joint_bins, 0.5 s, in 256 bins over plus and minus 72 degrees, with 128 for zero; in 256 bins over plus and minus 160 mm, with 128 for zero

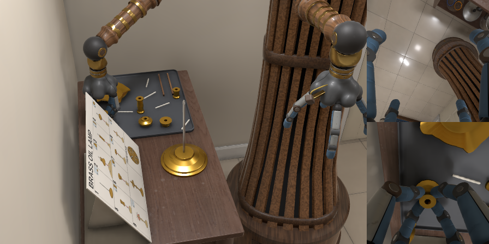R joints -62 -43 80 70 46 -68 -105, 268 -768 41, 1 0 -100, 34 94 0, 23, tips 0 -22 177, 21 0 176, 0 21 176, -21 0 176. L joints -89 46 91 107 -47 -101 76, 533 -13 289, 0 0 -100, 0 -100 0, 195, tips 0 110 179, 110 0 179, 0 -110 179, -110 0 179. Torso joints 697. Base. Camera 1589 -261 1134, -76 -12 -63, -15 99 0

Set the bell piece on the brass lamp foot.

128 128 128 128 128 128 128 11 128 128 128 128 128 128 128 128 128 128 128 128 128 128 128 128 128 128 128 255 128 128 128 128 128 128 128 128 128 128 128 128 128 128 128 128
